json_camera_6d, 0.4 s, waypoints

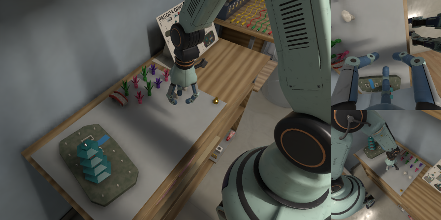R 57 -44 811, -2 67 74, 11 74 -66, 37, tips 0 -26 147, 22 13 146, -23 14 147. Base. Camera 1516, 0 -66 -75
{"arm": {"position": [0.057, -0.044, 0.811], "rotation": [0.994, -0.072, 0.087, 0.112, 0.739, -0.665], "gripper": 0.037, "thumb": [0.000, -0.026, 0.147], "index": [0.022, 0.013, 0.146], "middle": [-0.023, 0.014, 0.147]}, "base": [0.000, 0.000, 0.000]}

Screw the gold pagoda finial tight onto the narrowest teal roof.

{"arm": {"position": [0.143, -0.070, 0.883], "rotation": [0.950, 0.239, -0.203, -0.313, 0.712, -0.629], "gripper": 0.037, "thumb": [0.000, -0.027, 0.147], "index": [0.023, 0.013, 0.146], "middle": [-0.024, 0.014, 0.147]}, "base": [0.000, 0.000, 0.000]}
